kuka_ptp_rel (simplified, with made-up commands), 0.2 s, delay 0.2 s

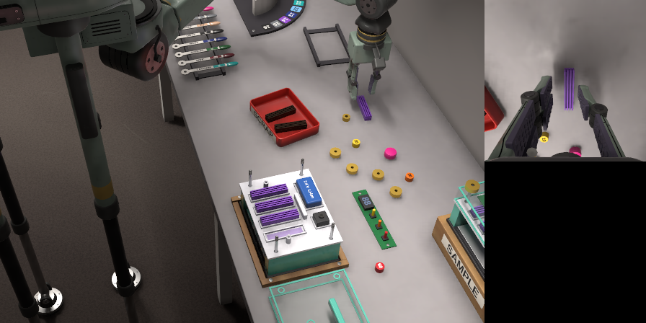R joints -43 99 88 99 80 90 41, 738 -63 60, 0 0 -100, 99 -13 0, 34. Torso joints 618. Base. Camera 110 -1181 1135, 20 66 -73, 96 -28 0

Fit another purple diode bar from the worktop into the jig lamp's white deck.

PTP_REL {A1 0.36, A2 -0.74, A3 0.94, A4 -0.77, A5 0.86, A6 -0.67, A7 0.55}
